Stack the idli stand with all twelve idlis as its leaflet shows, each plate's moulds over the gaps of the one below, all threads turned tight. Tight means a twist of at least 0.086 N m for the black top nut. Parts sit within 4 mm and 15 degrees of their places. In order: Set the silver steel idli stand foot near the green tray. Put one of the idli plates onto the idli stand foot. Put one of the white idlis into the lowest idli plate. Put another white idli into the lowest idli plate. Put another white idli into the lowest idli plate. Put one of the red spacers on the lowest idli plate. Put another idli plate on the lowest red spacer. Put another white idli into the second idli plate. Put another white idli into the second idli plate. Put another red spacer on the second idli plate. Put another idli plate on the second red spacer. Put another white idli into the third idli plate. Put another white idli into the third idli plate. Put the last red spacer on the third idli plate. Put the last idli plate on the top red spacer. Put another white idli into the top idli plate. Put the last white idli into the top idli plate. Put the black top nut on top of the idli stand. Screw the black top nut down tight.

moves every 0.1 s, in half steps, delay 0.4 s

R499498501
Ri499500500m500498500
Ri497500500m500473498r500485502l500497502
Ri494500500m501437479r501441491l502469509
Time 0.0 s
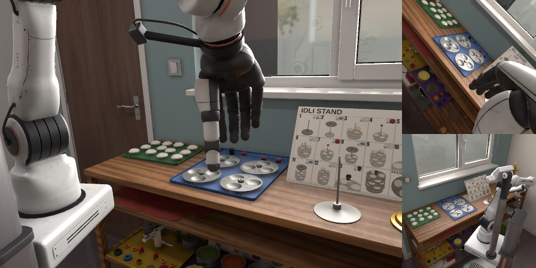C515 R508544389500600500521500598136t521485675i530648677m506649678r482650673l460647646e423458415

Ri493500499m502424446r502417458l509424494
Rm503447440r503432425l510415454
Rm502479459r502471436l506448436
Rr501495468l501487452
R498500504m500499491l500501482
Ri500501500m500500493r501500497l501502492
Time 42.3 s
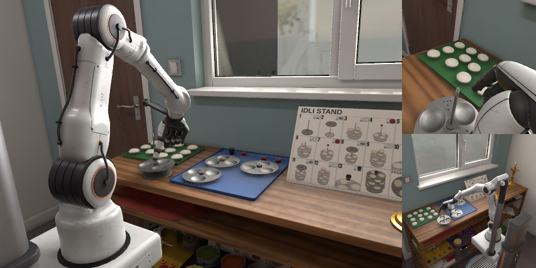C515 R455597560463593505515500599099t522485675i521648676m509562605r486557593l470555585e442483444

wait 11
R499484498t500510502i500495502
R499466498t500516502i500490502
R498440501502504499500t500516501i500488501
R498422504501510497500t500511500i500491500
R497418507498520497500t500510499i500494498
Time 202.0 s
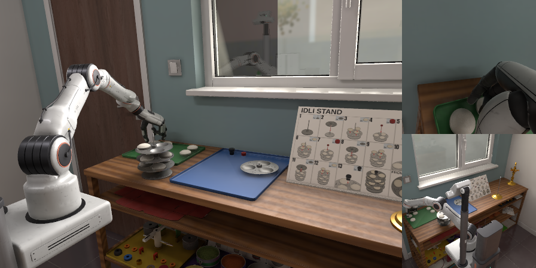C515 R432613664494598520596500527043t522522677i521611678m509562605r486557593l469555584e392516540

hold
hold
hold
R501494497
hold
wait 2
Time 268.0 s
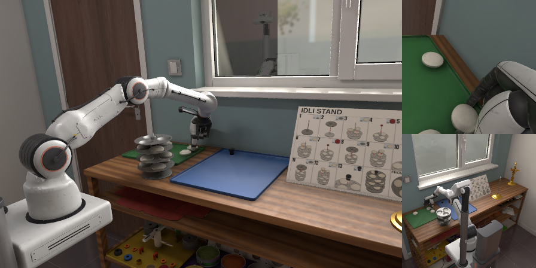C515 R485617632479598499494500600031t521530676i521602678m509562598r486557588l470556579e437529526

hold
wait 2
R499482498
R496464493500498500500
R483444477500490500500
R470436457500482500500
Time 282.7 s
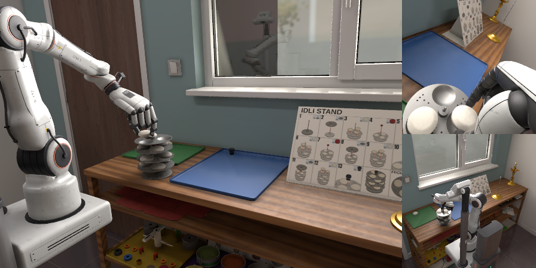C515 R441574551509598519591500458029t522531676i521600677m509563594r486559584l470557576e379479453

Ri500497500
Rt500502500i500498500
Rt500499500i500501500
hold
Rt500498500i500502500
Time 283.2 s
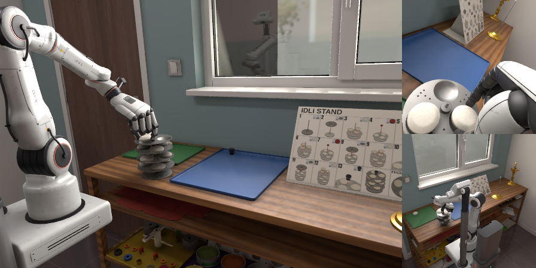C515 R441579551509598519591500458029t522531676i521600677m509563594r486559584l470557576e379478455

Rt500498500i500502500
Rt500497500i500503500
Rt500493500i500507500m500499505r500500503l500499502
Rm500499507r500497505
Ri500505500m500500508r500497505l500499502
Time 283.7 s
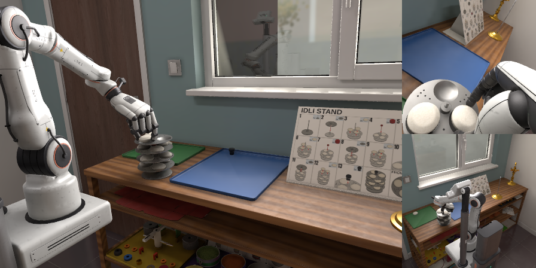C515 R441579551509598519591500458031t522530677i521602677m509563594r486559584l470557576e379478455

Rt500498500m500500505r500498504l500500502
Rm500500504r500500503l501500502
Rr500500503l501500502
R501490497r500501502l501500502
R500474500r500501502l500500502
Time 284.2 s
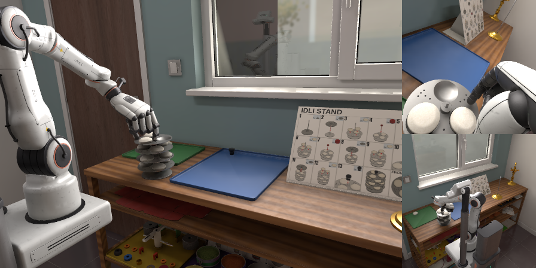C515 R441579551509598519591500458041t521523677i521610678m509562601r486556589l469556578e379478455

R502462522500498500500l500500502
R503460557500496500500l500500502
R504472585500494500500l501500502
R506488598500492500500
R506502603500490500500l501499501
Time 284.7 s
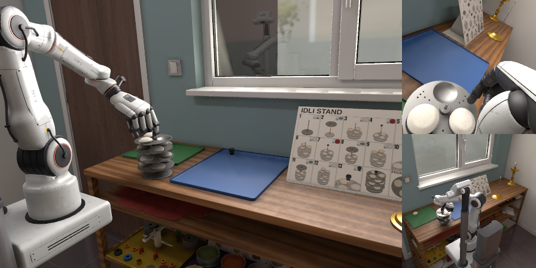C515 R441576551509598519591500457043t522522677i521610677m509562605r486557593l469556581e379478454

R506514603500490500500
R507522600502490499500
R506526598504488500500
R505528597504488500500
R506530598504490500500
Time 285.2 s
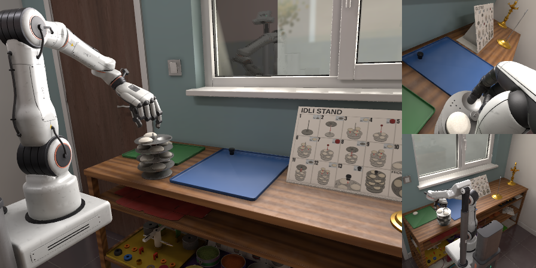C515 R442570573508598518593500463043t522522677i521610677m509562605r486557594l470556584e383477472

R506534596503490501500
R506536596503490501500
R506534596504490500500
R505534597504490500500
R505536594503490498500
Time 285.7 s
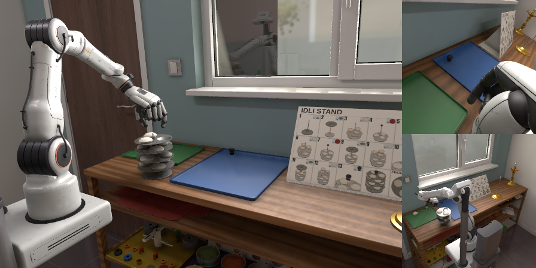C515 R443578600506598518596500472043t521522677i521610677m509562605r486557594l470555584e388482496

R507536593503490498500
R505538594504490500500
R505540594504488500500
R506546588504488500500
R507552581504490500500
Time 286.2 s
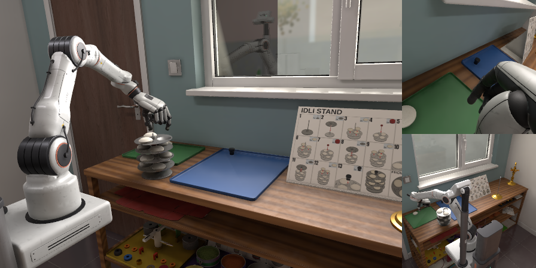C515 R444588627504598518598500480043t521522677i521610677m509562605r486557594l470555584e391494519

R506550558504492500500
R503542531504494500500
R502524511
R503508501
hold
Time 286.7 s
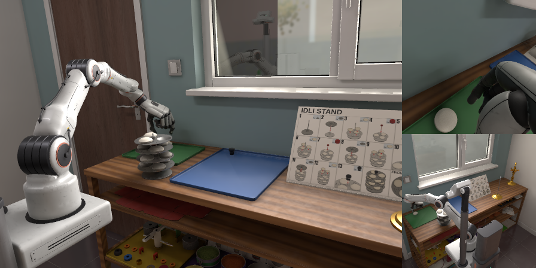C515 R445599650502598519599500489043t521522677i521610677m509562605r486557594l470555584e394514538

hold
hold
hold
R501498497
R502498496
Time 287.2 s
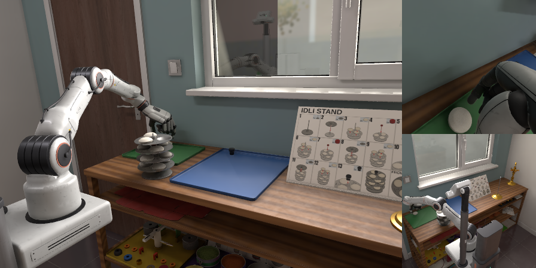C515 R446607656502598520600500492043t521522677i521610677m509562605r486557594l470555584e395519542

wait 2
R502500499
R509506499500494500500
R517514501500490500500
R514526500
R507536500
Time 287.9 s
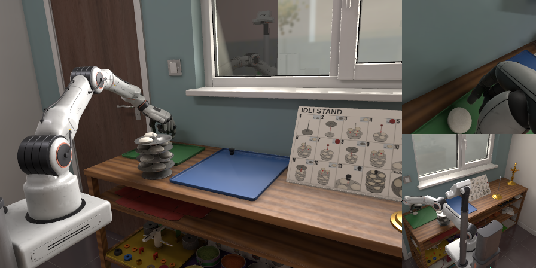C515 R446607656502598521600500492043t521522677i521610677m509562605r486557594l470555584e395518541

R502536499
R501526497
R501514497
hold
hold
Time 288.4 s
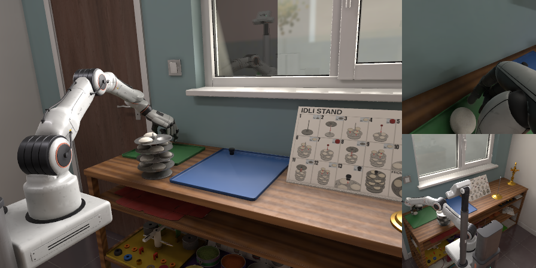C515 R449614657501598520600500497043t521522677i521610677m509562605r486557594l470555584e396520542

hold
Rt500504500i500498500
Rt500506500i500496500
Rt500506500
Rt500505500i500496501
Rt500504500i500496501
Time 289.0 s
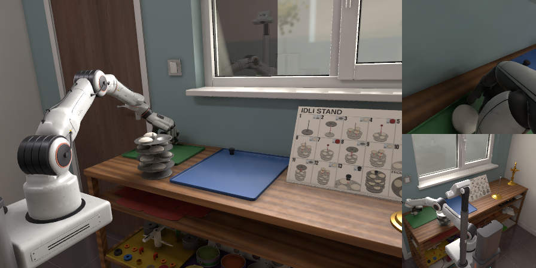C515 R449617657501598520600500496043t521522677i521610677m509562605r486557594l470555584e397522543

Rt500504500i500496500
Rt499500500i500498500
Rt500503499i500495499m500500499r500500499l500500499
Rt500505499i500494499m500500495r500500496l500501497
Rl501500496
